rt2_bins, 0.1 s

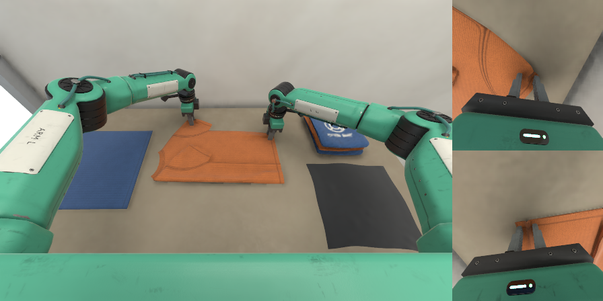R 678 -194 814, 1 1 -100, -100 -1 -1, 22. L 771 161 814, 0 0 -100, 100 1 0, 25. Base. Head 0 52. Camera 130 -1 1407, 61 0 -79, 0 -100 0

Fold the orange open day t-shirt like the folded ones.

0 127 128 128 128 128 128 216 127 128 128 128 129 128 217 128 128 128 128 128
